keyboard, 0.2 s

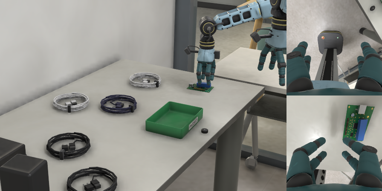R 260 674 1829, 3 100 0, 36 -1 93, 37, tips 19 -26 131, 19 27 131, -19 27 131, -19 -26 131. L 389 460 1302, 0 100 0, -24 0 97, 112, tips 19 66 131, 19 -66 131, -19 -66 131, -19 66 131. Camera 743, 0 38 93, 100 -1 0

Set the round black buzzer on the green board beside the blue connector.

R> a4 r5 s47 k1 e3 l1
